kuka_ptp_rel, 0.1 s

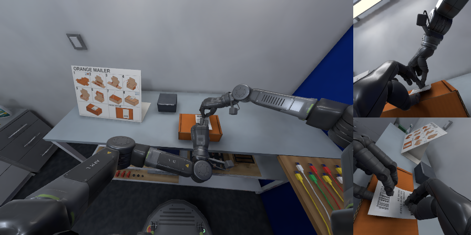R joints 91 45 -104 85 123 -39 -46, 540 -145 933, 6 14 -99, 39 91 15, 0, tips 15 47 121, 25 48 125, 5 47 123, -10 44 55, -22 43 49. L joints 57 1 -103 97 -42 -96 111, 457 -133 948, 84 -24 -48, -52 -13 -84, 26, tips 15 -24 124, 24 -66 125, 6 -66 125, -10 -41 65, -22 -40 58. Torso joints 310. Base. Head 1 45. Camera 87 0 1401, 69 1 -73, 2 -100 0

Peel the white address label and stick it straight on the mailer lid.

R: PTP_REL {A1 -0.07, A2 -0.01, A3 -0.02, A4 -0.01, A5 -0.01, A6 0.06, A7 -0.02}
R: GRIP(0.5)
R: SET_ring({ring_x 0.1, ring_y -0.4, ring_z 1.6})
R: SET_little({little_x 0.0, little_y -0.8, little_z 1.1})
L: PTP_REL {A1 -2.13, A2 0.19, A3 0.82, A4 1.11, A5 -2.20, A6 -0.21, A7 -1.79}
L: GRIP(32.3)
